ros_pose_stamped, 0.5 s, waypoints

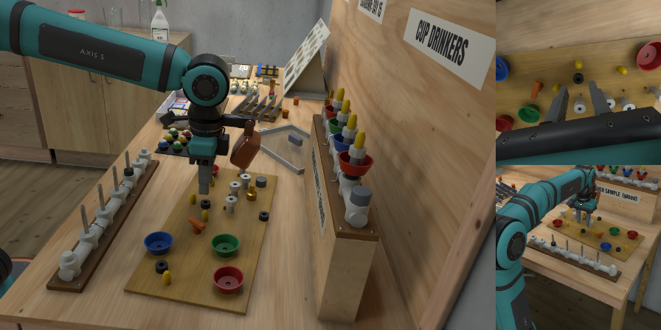R 623 55 69, 0 0 -100, 2 100 0, 35. Camera 729 -625 496, -3 88 -48, 100 6 6
pose: {position: {x: 0.6227, y: 0.0546, z: 0.0687}, orientation: {x: -0.008, y: -1.000, z: 0.001, w: 0.000}}
gripper: {position: 0.0354}

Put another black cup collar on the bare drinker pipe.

pose: {position: {x: 0.6216, y: 0.0551, z: 0.0233}, orientation: {x: -0.008, y: -1.000, z: 0.001, w: 0.000}}
